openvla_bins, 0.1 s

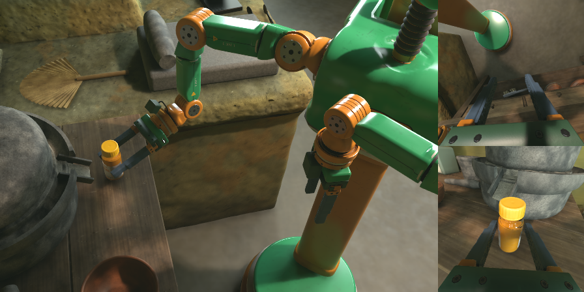R -252 39 1059, -78 60 -16, -58 -62 52, 55. L 180 105 854, -5 66 75, 14 75 -64, 56. Camera 881, 5 -66 -75

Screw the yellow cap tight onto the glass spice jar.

128 128 128 128 128 128 205 128 128 128 128 128 128 178
